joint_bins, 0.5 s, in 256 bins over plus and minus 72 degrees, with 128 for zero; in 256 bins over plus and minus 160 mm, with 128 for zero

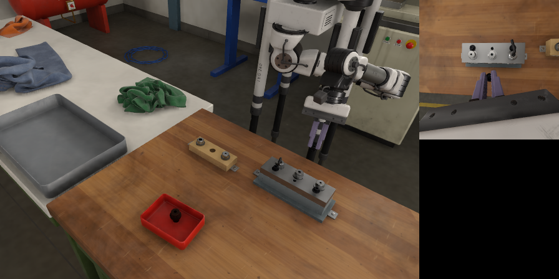R joints -108 84 63 130 91 95 -33, 559 275 148, 39 9 -92, 22 -98 0, 11. Torso joints 579. Base. Camera 1251 453 679, -61 -48 -63, -63 77 2

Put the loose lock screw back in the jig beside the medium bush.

149 134 143 116 146 124 98 0 128 128 128 128
